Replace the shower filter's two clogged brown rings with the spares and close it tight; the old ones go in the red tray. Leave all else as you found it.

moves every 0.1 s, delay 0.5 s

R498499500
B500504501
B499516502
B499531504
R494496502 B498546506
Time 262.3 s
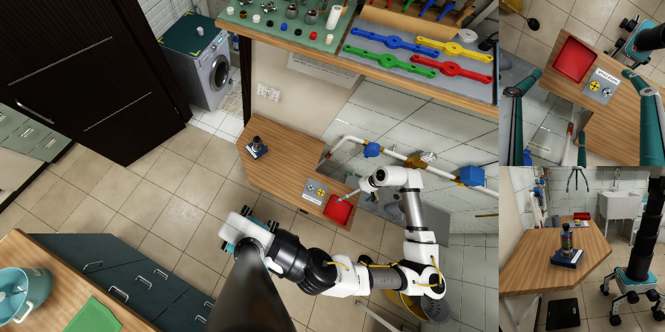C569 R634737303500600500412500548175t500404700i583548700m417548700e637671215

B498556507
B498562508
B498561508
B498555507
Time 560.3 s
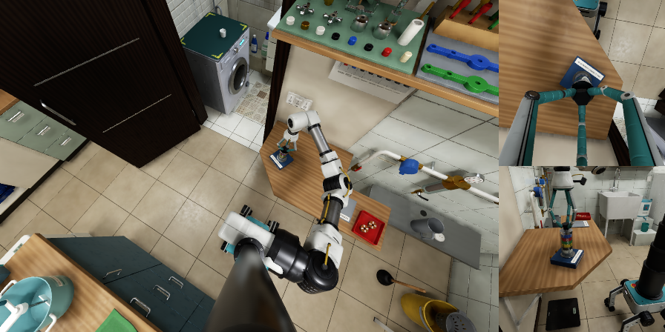C569 R554750377500600500437500578025t500481698i517509698m484510698e592688297

Rt500499500i501500500m499500500
R499498500500495499500t500499500i501501500m499501500
R498499499500477499500t500499499i501501499m499501499
R498499499500456499500t500498500i501501500m498501500
R498499499500439500500t500495500i504502500m496502500
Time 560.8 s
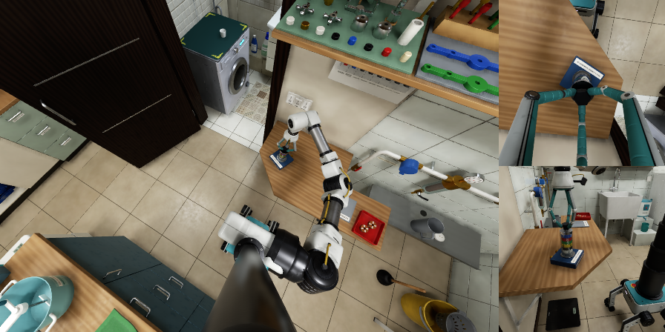C569 R554750377500600500439500579026t500481698i517509698m483510698e593688297

R499499499499430500500t500495501i504503501m495502501
R499499499499428500500m496502501
R499499500500427500500
R498499500500427500500t500499500e503492501
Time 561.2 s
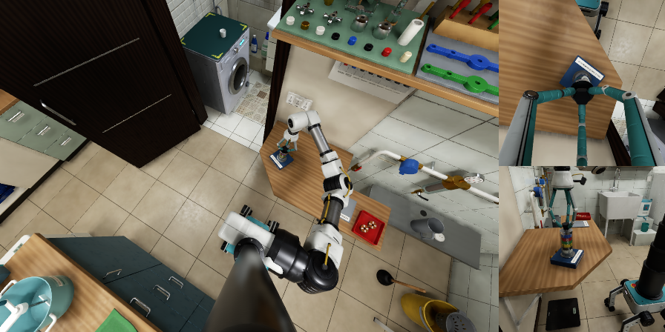C569 R554750377500600500430500571031t500478698i519511699m482511698e593688297

R499499499500426500500i501500500
R498499499500426500500
R499499499500426500500
R499498500500426500500
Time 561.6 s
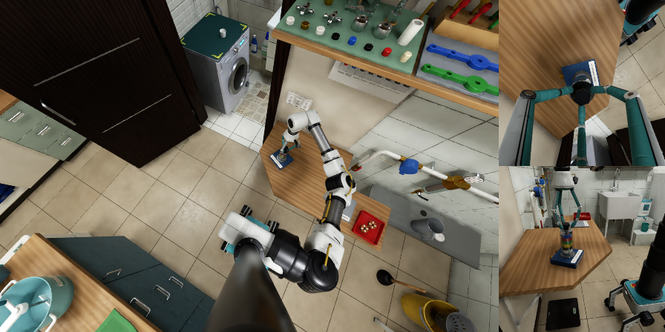C569 R554750377500600500400500506041t500473699i523514699m477513699e594684298

R499499499500427500500
R499499500500427500500
R499499499500427500500
R499499499500426500500
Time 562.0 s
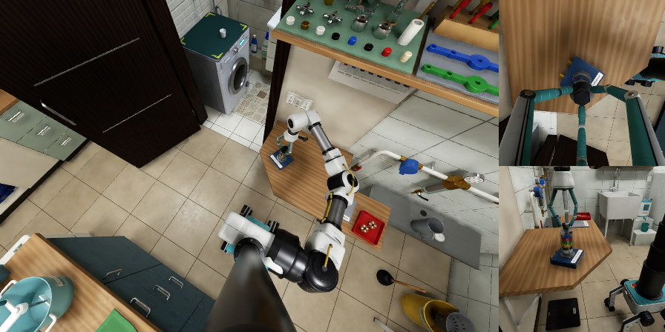C569 R554750377500600500426500433042t500472699i524514700m476513699e595682298

R499499499500426500500
R499499500500426500500e501496500
R499499500500427500500
R498499500500427500500
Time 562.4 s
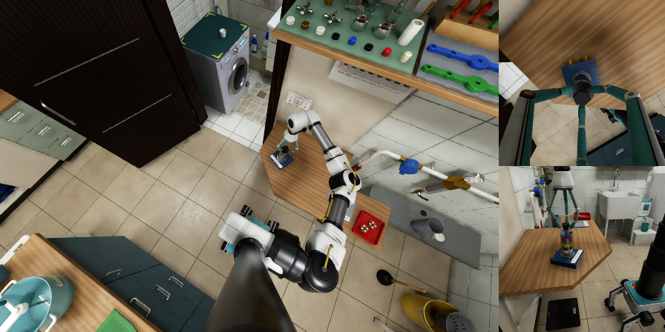C569 R554750377500600500496500400042t500472699i524514700m476513699e596679299

R498499499500426500500
R498499499500426500500
R499498499500426500500
R499498499500427500500
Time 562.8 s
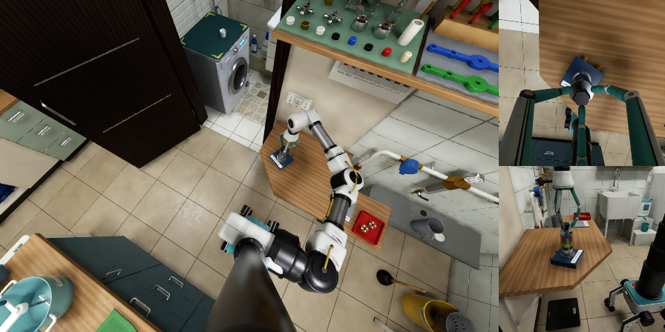C569 R554750377500600500569500427042t500472699i524514700m476513699e597676299

R499498500500427500500
R498499500500426500500
R498500500500426500500
R498499499500426500500
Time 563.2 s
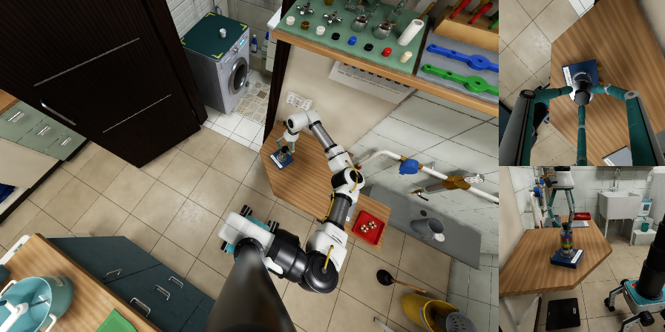C569 R554750377500600500600500498042t500472699i524514700m476513699e597674299

R499499499500430500500
R499499499500449500500
R499499500500470500500
hold
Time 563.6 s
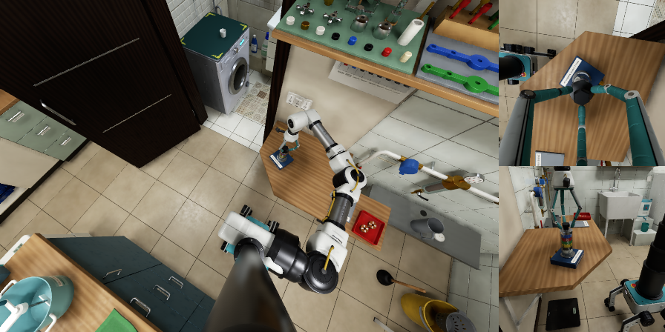C569 R554750377500600500571500570042t500472699i524514700m476513699e597672299

hold
hold
hold
R498499499500501500500t500504500i495498500m504498500
